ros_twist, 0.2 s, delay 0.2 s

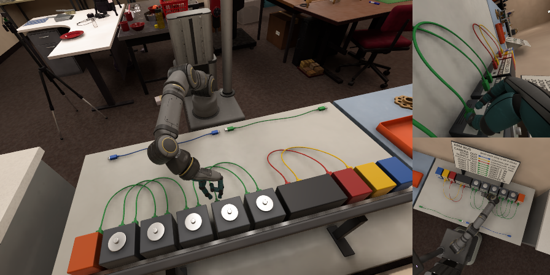R 617 -78 71, 43 1 -91, 2 100 2, 6, tips 18 27 103, 13 54 106, 6 38 53. Base. Camera 883 -110 611, -68 8 -72, 21 97 -9

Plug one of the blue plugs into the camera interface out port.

twist: {linear: {x: -0.064, y: -0.047, z: 0.015}, angular: {x: 0.24, y: 0.63, z: -0.98}}
gripper: {position: 0.015}
thumb: {thumb_x: -0.006, thumb_y: -0.001, thumb_z: 0.001}
index: {index_x: 0.000, index_y: 0.000, index_z: 0.000}
middle: {middle_x: -0.003, middle_y: 0.000, middle_z: 0.012}
cmd_vel: {linear: {x: 0.000, y: 0.000}, angular: {z: 0.00}}
